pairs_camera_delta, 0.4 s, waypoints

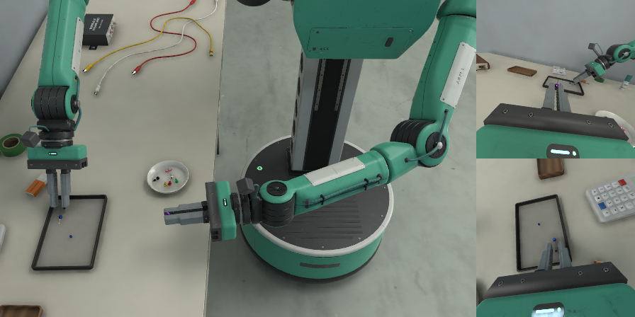R -384 92 990, -1 99 14, -100 -1 1, 13. L -130 111 889, -99 11 -10, -14 -74 66, 6. Camera 830, 0 -67 -75

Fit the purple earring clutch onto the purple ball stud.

R: position x=+1 y=+1 z=+1 rotation rx=+0.1 ry=+0.0 rz=+0.1 | L: position x=+0 y=+0 z=+0 rotation rx=+0.1 ry=+0.0 rz=+0.0 grip=-6
